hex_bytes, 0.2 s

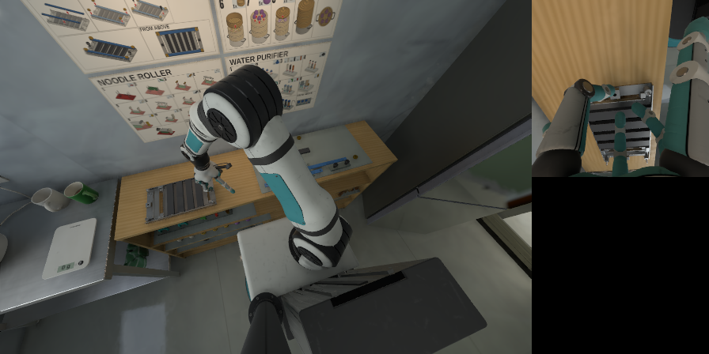R -252 738 406, 0 100 0, -70 0 -72, 38, tips 0 -27 147, 111 -36 131, 16 21 146, -16 22 146, -111 -36 131. Base. Camera 1631, 0 86 51, 100 0 0

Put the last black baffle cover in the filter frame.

84C6F7803801804934C24800800800800800800800800800800800800800800800800800800
